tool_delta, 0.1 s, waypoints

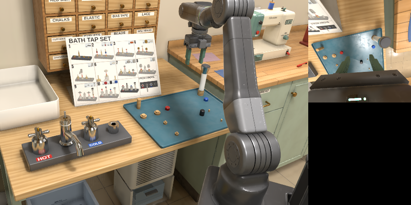R 232 551 1324, 0 100 -1, 91 1 41, 59. Camera 760, 5 51 86, 100 -9 0

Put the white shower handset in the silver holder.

R510523496499501496500
